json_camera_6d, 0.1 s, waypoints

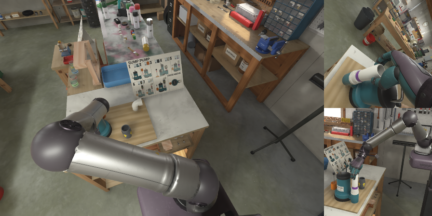R -402 118 786, -16 46 88, -96 14 -24, 33, tips 14 23 124, 24 71 125, 7 71 126, -10 43 56, -22 41 51. Base. Camera 1765, 0 -61 -79
{"arm": {"position": [-0.402, 0.118, 0.786], "rotation": [0.233, 0.878, -0.418, -0.960, 0.139, -0.243], "gripper": 0.033, "thumb": [0.014, 0.023, 0.124], "index": [0.024, 0.071, 0.125], "middle": [0.007, 0.071, 0.126], "ring": [-0.010, 0.043, 0.056], "little": [-0.022, 0.041, 0.051]}, "base": [0.000, 0.000, 0.000]}

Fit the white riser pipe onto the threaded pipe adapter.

{"arm": {"position": [-0.402, 0.125, 0.795], "rotation": [0.227, 0.880, -0.417, -0.961, 0.134, -0.240], "gripper": 0.018, "thumb": [0.019, 0.067, 0.104], "index": [0.020, 0.047, 0.117], "middle": [0.005, 0.050, 0.117], "ring": [-0.010, 0.042, 0.057], "little": [-0.021, 0.041, 0.052]}, "base": [0.000, 0.000, 0.000]}
